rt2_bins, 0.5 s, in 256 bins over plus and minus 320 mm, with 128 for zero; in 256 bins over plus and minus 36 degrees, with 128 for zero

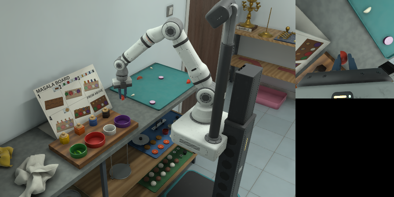R 529 180 100, 0 0 -100, -58 -81 0, 20. Base. Camera -557 1335 1043, 52 -68 -52, -79 -61 1

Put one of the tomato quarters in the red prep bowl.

0 105 184 132 128 128 134 212 128 128 128
